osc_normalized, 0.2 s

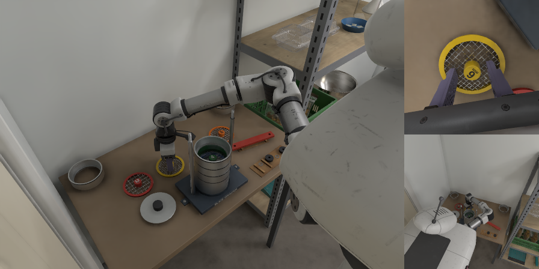R 749 66 21, -1 1 -100, -85 52 1, 46. Base. Camera 120 394 809, 58 -44 -68, -62 -79 -2

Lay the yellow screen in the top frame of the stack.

[-0.005, 0.000, -0.003, 0.000, 0.000, 0.000, 0.89, 0.000, 0.000, 0.000]
